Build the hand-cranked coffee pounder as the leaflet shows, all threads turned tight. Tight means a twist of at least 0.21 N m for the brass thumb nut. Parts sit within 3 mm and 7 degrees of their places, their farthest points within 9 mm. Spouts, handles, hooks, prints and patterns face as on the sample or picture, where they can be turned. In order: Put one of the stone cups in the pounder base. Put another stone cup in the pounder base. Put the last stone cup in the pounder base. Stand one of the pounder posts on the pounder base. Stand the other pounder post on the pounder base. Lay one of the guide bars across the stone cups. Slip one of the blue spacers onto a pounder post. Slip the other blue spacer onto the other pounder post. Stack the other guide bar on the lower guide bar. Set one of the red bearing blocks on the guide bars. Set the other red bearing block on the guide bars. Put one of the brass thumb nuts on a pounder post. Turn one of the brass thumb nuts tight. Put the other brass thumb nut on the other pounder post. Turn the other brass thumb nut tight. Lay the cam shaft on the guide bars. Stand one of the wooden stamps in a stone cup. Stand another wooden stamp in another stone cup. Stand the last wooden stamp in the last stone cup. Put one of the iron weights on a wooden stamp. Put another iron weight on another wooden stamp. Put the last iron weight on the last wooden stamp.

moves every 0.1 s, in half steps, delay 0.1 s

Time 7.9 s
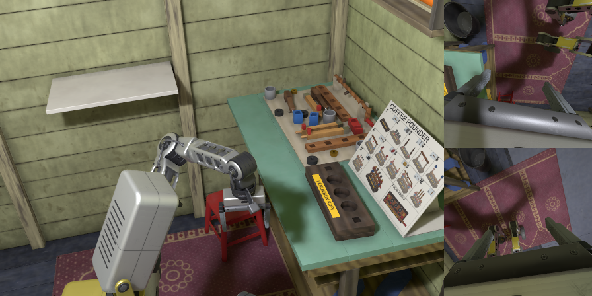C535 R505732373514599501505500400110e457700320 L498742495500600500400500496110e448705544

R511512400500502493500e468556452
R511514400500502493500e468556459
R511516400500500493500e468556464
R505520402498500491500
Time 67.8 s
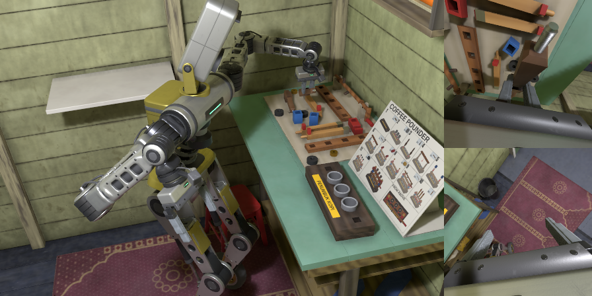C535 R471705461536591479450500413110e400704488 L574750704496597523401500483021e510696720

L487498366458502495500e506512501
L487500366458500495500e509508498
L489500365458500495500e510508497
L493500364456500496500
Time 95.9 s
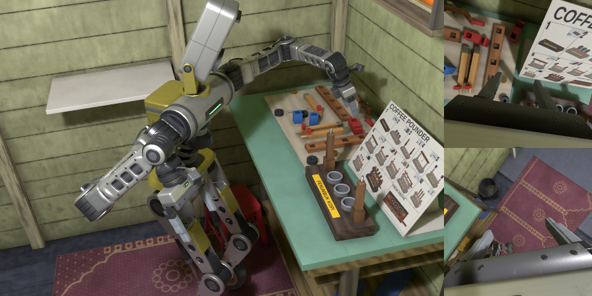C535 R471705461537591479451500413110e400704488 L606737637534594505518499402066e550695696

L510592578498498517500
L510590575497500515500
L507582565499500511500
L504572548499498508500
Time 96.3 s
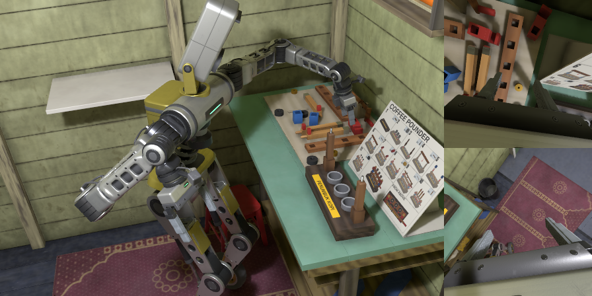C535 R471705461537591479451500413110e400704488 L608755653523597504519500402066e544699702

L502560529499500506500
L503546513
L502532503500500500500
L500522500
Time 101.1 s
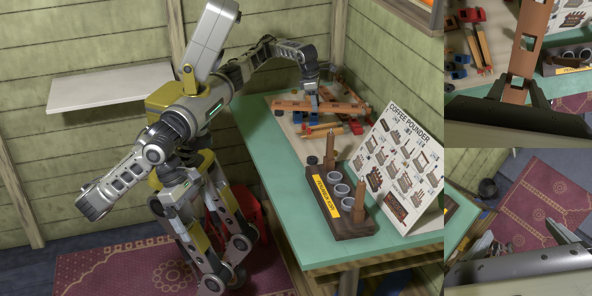C535 R471705461536591479450500413110e400704488 L574735645518598496476500403047e535697710

L467480414500546500500e554474456
L474492407500548500500
L477496404498548501500
L482500405498548501500
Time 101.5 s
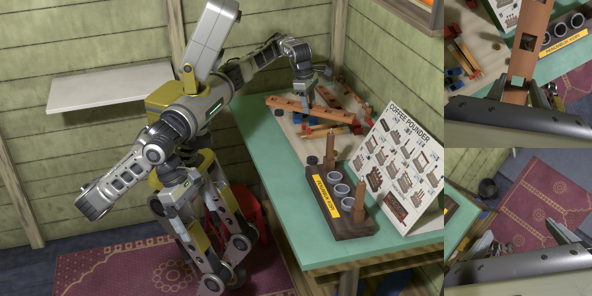C535 R471705461536591479450500413110e400704488 L564727626515598490443501418047e546692700

L494498404500546500500
L515494402499544498500
L538492402497542500500
L557488403498540501500
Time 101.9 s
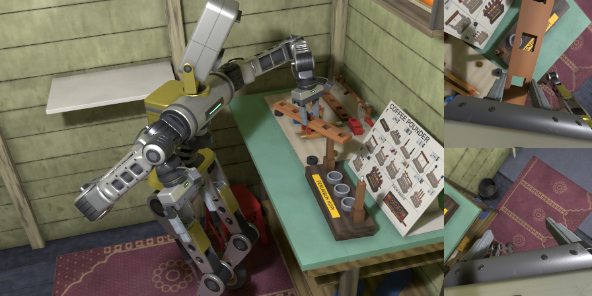C535 R471705461536591479450500413110e400704488 L562727607511599486420500440047e559689682

L569488403500540500500
L574490405499538498500e523490409
L570494413499534498500e516492412
L554502433498526497500e509498430
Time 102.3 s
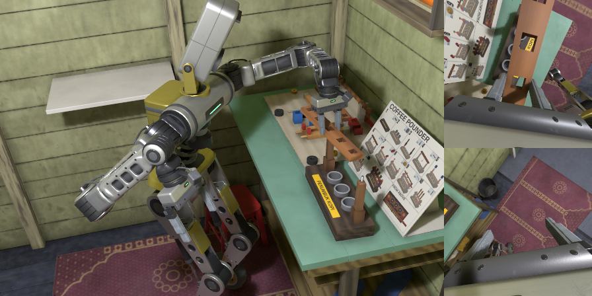C535 R471705461536591479450500413110e400704488 L575725586505599484405499468047e566688662

L539514455499518498500
L523524477499510498500
L511530491
L503524500
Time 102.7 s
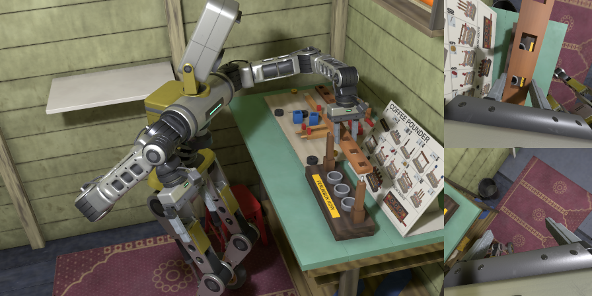C535 R471705461536591479450500413110e400704488 L585727572502598482401500486047e567689650

L501514502
L500508500
hold
hold
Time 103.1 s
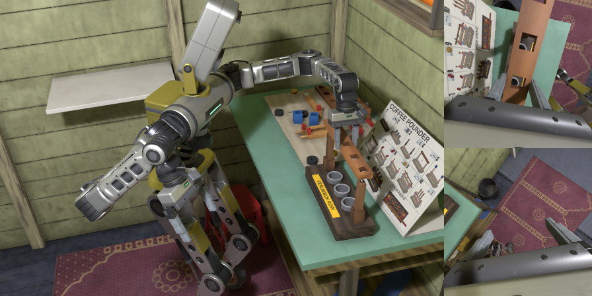C535 R471705461536591479450500413110e400704488 L586731572503598482401500486047e567691650

hold
L500502503
L500510503
L500522500
L500530500
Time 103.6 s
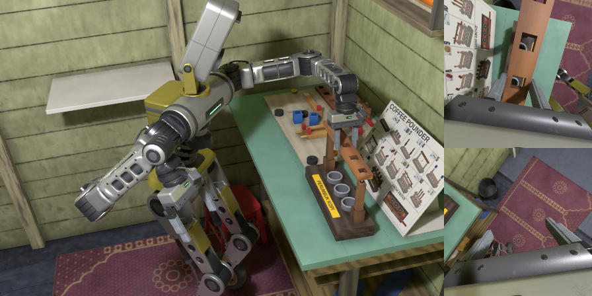C535 R471705461536591479450500413110e400704488 L586733572503598482401500486047e567691651

L500532500
L498526501
L500522500
L500520500
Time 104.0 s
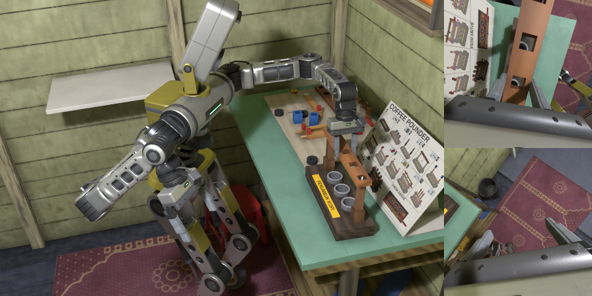C535 R471705461536591479450500413110e400704488 L586740572503598482401500486047e568694651

L498522501
L498522501
L498532501
L500540500
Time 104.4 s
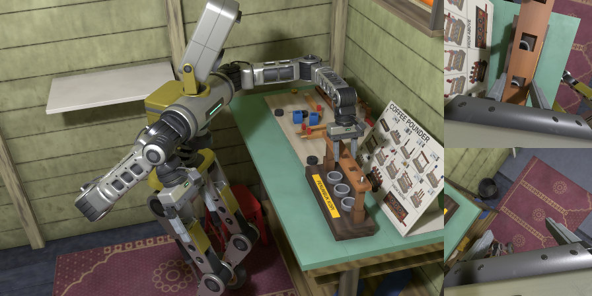C535 R471705461536591479450500413110e400704488 L586745572503598482401500486047e568696652

L500546500
L500550500
L500550500500500500500
L498550501
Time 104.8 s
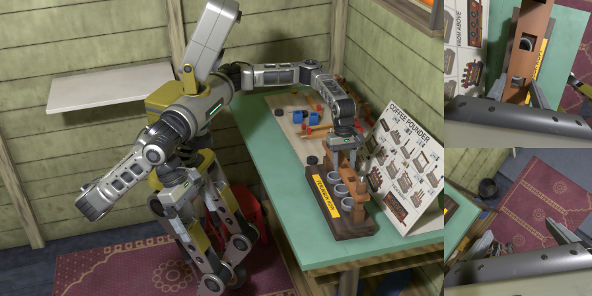C535 R471705461536591479450500413110e400704488 L586756572503598482401500486047e568701652

L500546500
L500538500
L500524500
L500512500
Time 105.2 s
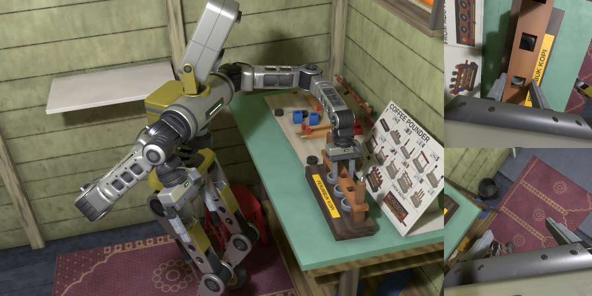C535 R471705461536591479450500413110e400704488 L586765572503598482401500486047e568706652

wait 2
L500500500
hold
L498500501500500500510
hold
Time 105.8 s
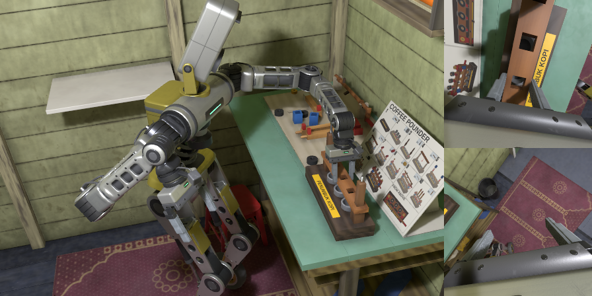C535 R471705461536591479450500413110e400704488 L586766572503598482401500486047e567706651

L500500500
hold
L500498500
L500488500
L501474502
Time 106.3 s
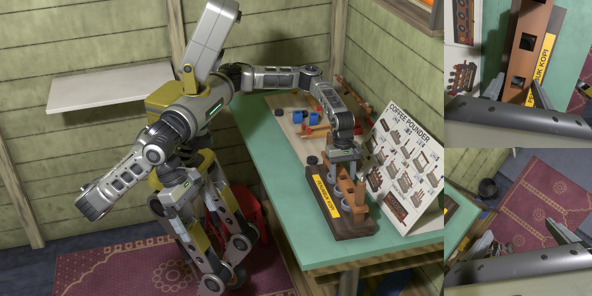C535 R471705461536591479450500413110e400704488 L586766572503598482401500486057e567706652

L505456509
L512438519501502502500
L523430540504504502500e500462526
L534434560505504504500
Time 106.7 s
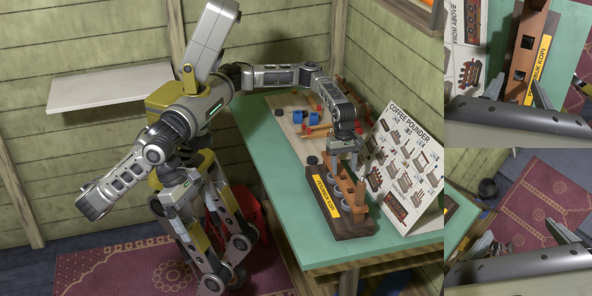C535 R471705461536591479450500413110e400704488 L587757574502598483401500487057e568702653

L541450579505506504500
L545468594505508504500
L545486607505510506500
L541496612503510508500
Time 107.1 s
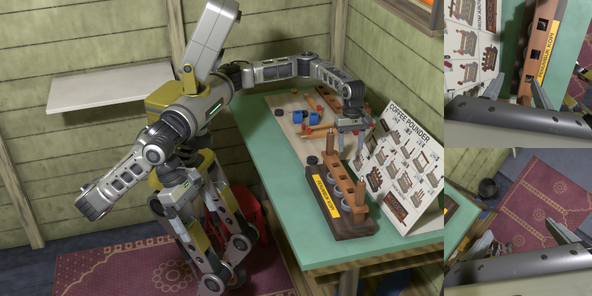C535 R471705461537591479451500413110e400704488 L595746591499599486400498491057e566697664

L534500616500510507500
L526500616499510508500
L522500617498510507500
L515502617498510507500
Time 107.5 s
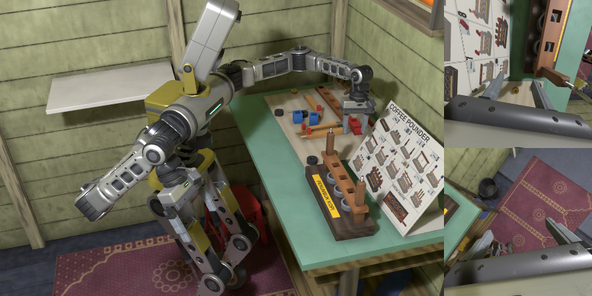C535 R471705461537591479451500413110e400704488 L603745616492599487400492499057e561698678

L508500618495508506500
L500500618492508506500
L492500617489510506500
L485500615486510505500
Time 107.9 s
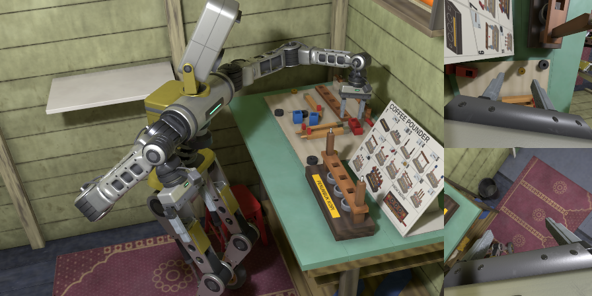C535 R471705461537591479451500413110e400704488 L605745639487598484401488505057e554699692

L478504613486510501500
L474512611484508499500
L468524606483508501500
L463536599483508498500
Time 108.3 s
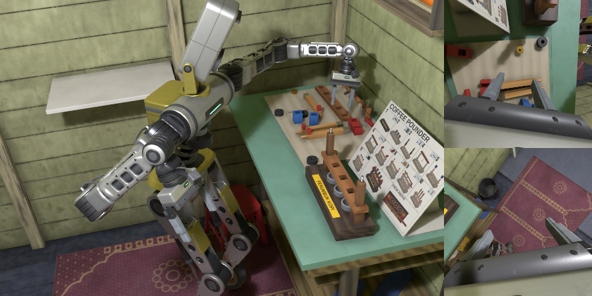C535 R471705461537591479451500413110e400704488 L601746668483595473402487515057e542699705

L458546596482508496500
L452550592481508495500
L451552583482506493500
L453552574484504492500e456498524
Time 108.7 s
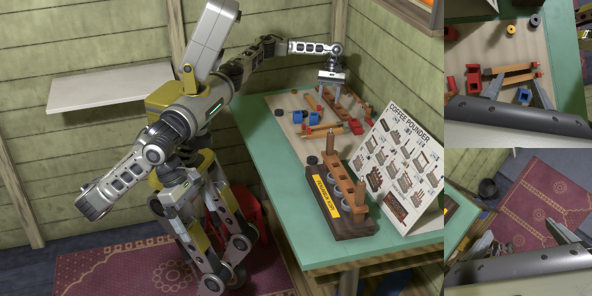C535 R471705461537591479451500413110e400704488 L593754687483591462403491521057e529698713

L463550557487504493500e471502515
L474546538491504495500e483502508
L486542521
L495536506499500498500
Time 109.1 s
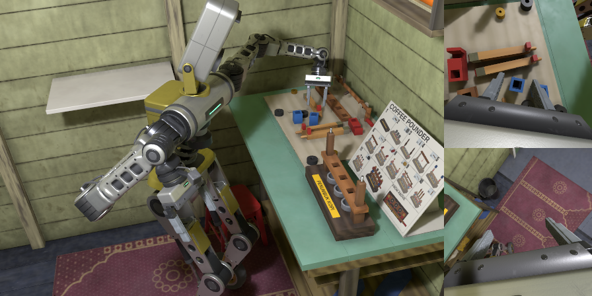C535 R471705461537591479451500413110e400704488 L584765701487587452403499525057e523698716

L498528501
L500516500
L500508500
L500502500
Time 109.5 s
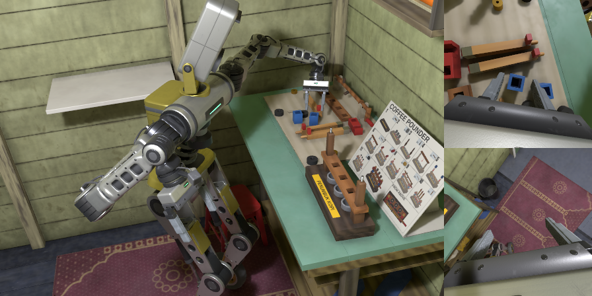C535 R471705461536591479450500413110e400704488 L583773703488586451403501525057e524698716

L500500500
hold
hold
L500508500
L500516500
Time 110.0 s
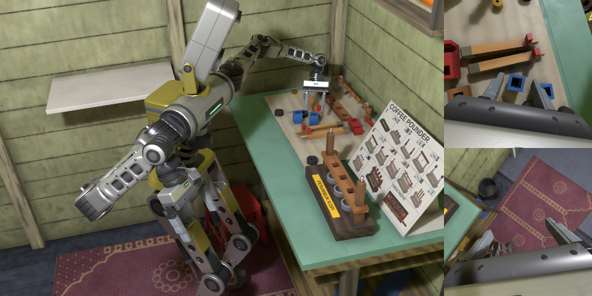C535 R471705461536591479450500413110e400704488 L583773703488587451403500525057e524698716

L500526500
L500532500
L498532501501502502500
L498528501
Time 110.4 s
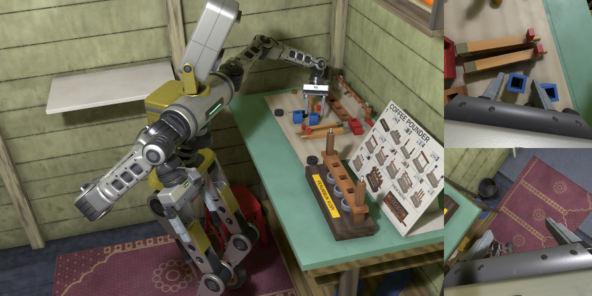C535 R471705461536591479450500413110e400704488 L583777703488587451403500525057e527699715

L500520500
L500512500
hold
hold
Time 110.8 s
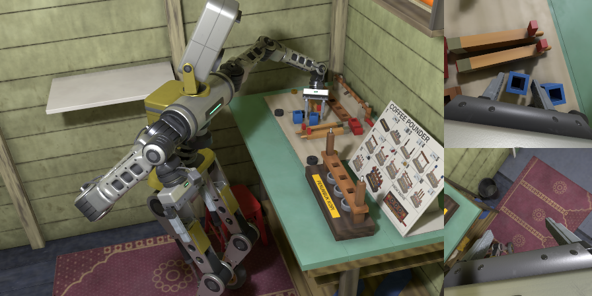C535 R471705461536591479450500413110e400704488 L582783703487587452403500526057e529700713

L500500500500500500460
L500500500500500500460
L500500500500500500463
hold
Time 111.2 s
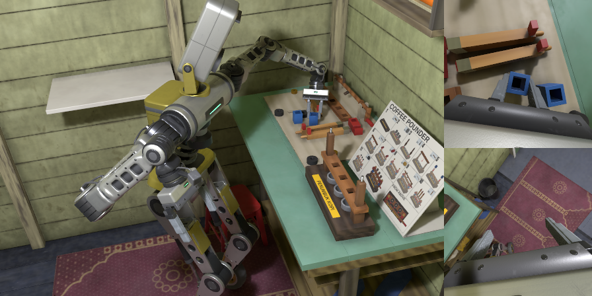C535 R471705461536591479450500413110e400704488 L582783703487587452403500526037e529700713

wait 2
L502488499
L505474494500498500500
L511458479500496500500
L522446460500496500500
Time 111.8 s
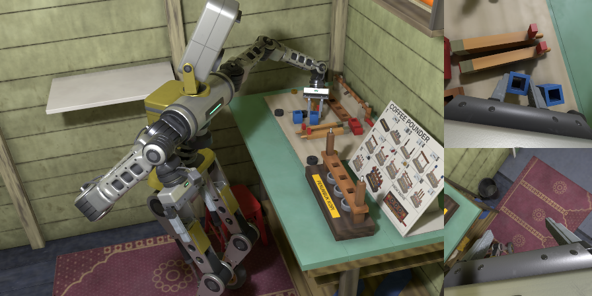C535 R471705461536591479450500413110e400704488 L583780703487587452403500525037e528700714

L537440436500494500500
L548440418500490500500
L551440405499490498500
L547442403497490500500
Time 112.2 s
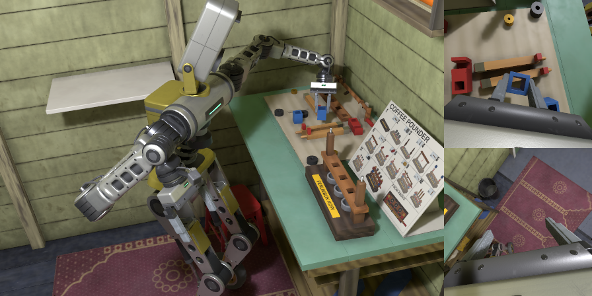C535 R471705461536591479450500413110e400704488 L590768690490587452402500520037e527699714

L539440399498488501500
L527438398500486500500
L513436396500488500500
L504436394500488500500
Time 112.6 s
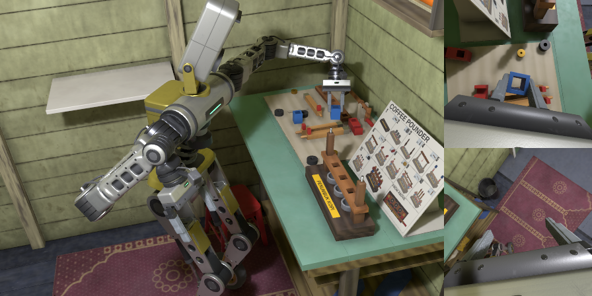C535 R471705461536591479450500413110e400704488 L599754667494587451401500512037e532699711

L498436393500486500500
L494436394498486501500
L486436397497488500500
L477438399499488498500
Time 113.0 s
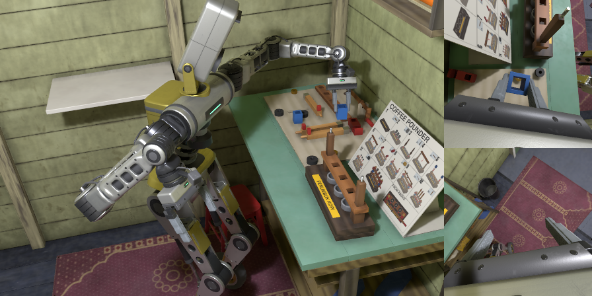C535 R471705461536591479450500413110e400704488 L599740644499587450400500502037e538698708

Re499500498 L463438402500488500500e526484478
L452440405498488501500
L449446411498488501500
L449456418498490501500
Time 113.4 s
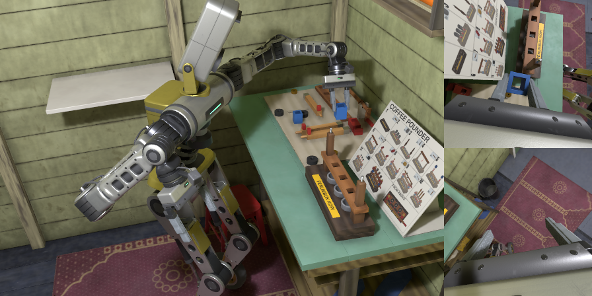C535 R471705461536591479450500413110e400704488 L591726622504587450400501493037e544696703

L457474435498492501500
L470494455498494501500
L486514475
L495526491
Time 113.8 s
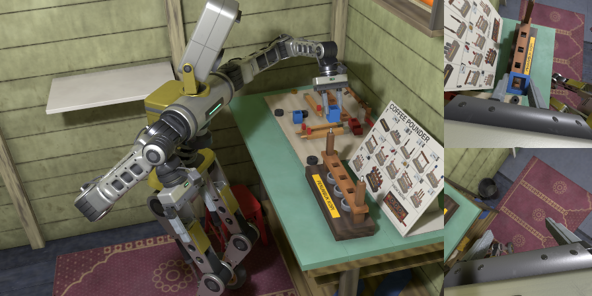C535 R471705461536591479450500413110e400704488 L581720607507586450401500487037e549694697

L499526498
L500516500
L501508502
hold
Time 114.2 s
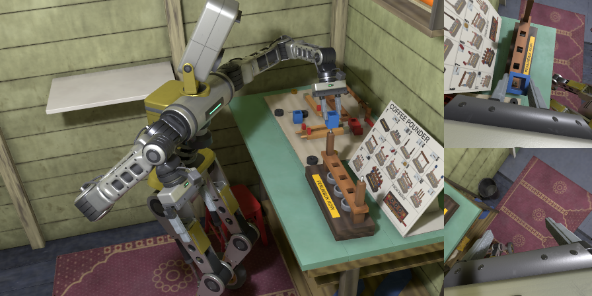C535 R471705461536591479450500413110e400704488 L581725606507586450401500487037e549695698

hold
hold
L500504500
L500510500502500499500
L498522501
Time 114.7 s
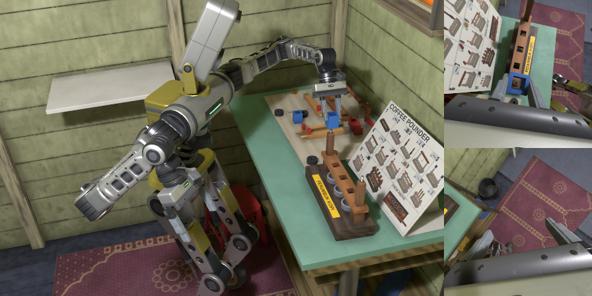C535 R471705461536591479450500413110e400704488 L581726606507586450401500487037e549695698

L500530500
L501530502
L500526500
L498524501
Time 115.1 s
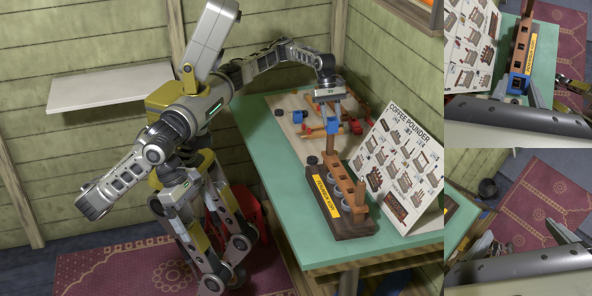C535 R471705461536591479450500413110e400704488 L581731606507587450401500487037e548696698

L500520500
L500518500
L500518500
L500524500
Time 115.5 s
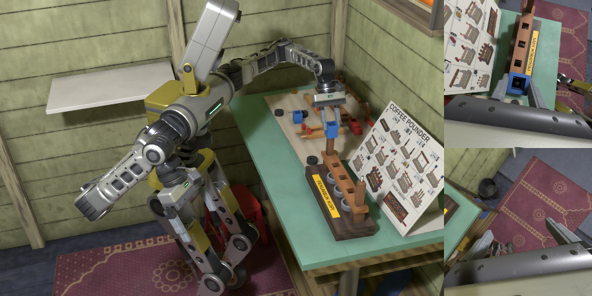C535 R471705461536591479450500413110e400704488 L581736606507587451401500487037e548697699

L500530500
L500538500
L501542502
L501546502
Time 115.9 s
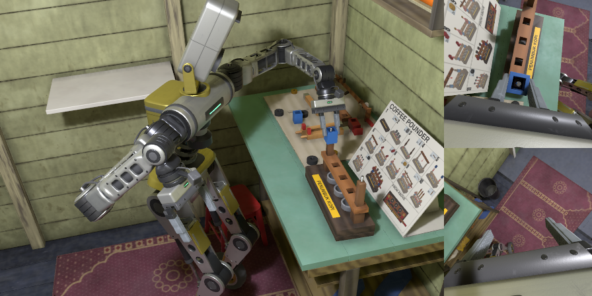C535 R471705461536591479450500413110e400704488 L581743606507587451401500487037e548699699

L500546500
L500542500e503502498
L500534500
L500522500
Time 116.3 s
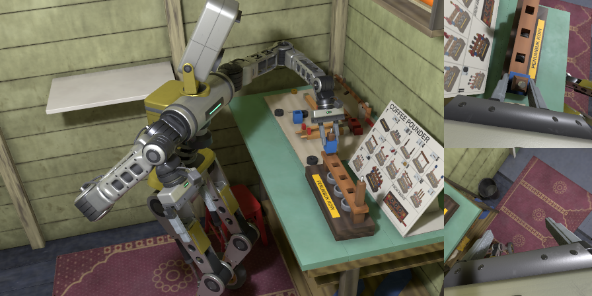C535 R471705461536591479450500413110e400704488 L581753606507587451401500487037e548700699

L498514501
hold
hold
L500502500501500502510
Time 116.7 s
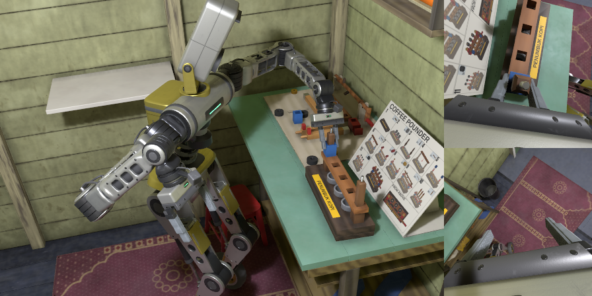C535 R471705461537591479450500413110e400704488 L581756606507587450401501487037e548701699

hold
hold
hold
L500498500
L500488500
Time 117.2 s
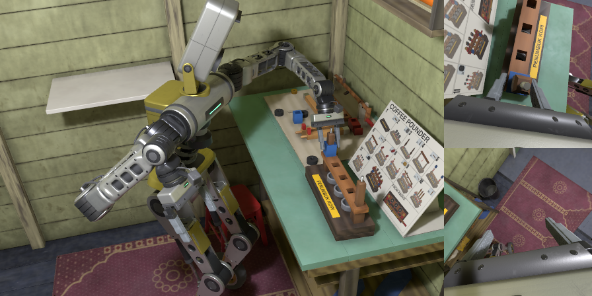C535 R471705461536591479450500413110e400704488 L581756606507587451401500487047e548701699

L500474500
L500454500
L501438502
L499430506
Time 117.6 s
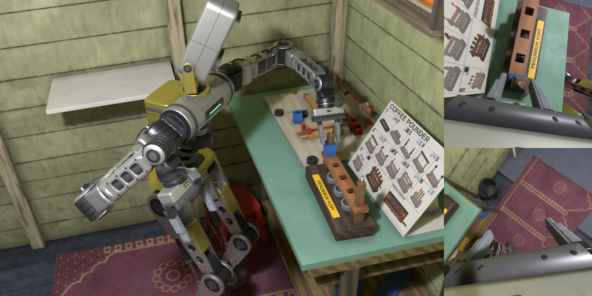C535 R471705461536591479450500413110e400704488 L581751606507587451401500487047e548700699

L498432514503500500500
L494454538511500501500
L490480563520500503509
L487508588525502503500
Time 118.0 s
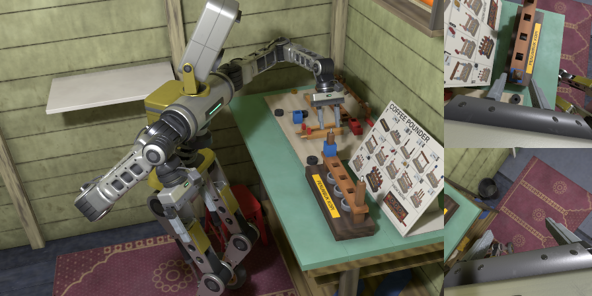C535 R471705461536591479450500413110e400704488 L580737613506590456401500486047e546697701

L485528608530502502500
L482536617534502504500
L482538620534502504500
L482538620535502503500
